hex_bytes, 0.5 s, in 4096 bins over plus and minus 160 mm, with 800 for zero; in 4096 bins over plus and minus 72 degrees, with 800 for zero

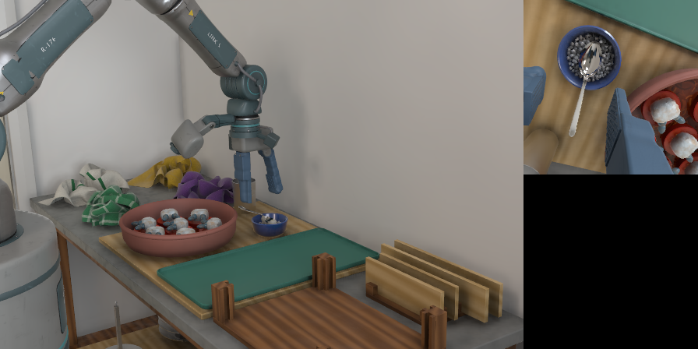R -48 526 1670, 0 100 -6, -82 -4 -58, 64. Base. Camera 622, -1 28 96, 100 4 0

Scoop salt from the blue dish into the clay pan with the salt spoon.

52F6EF89D7ED7F67F2CD9800800800
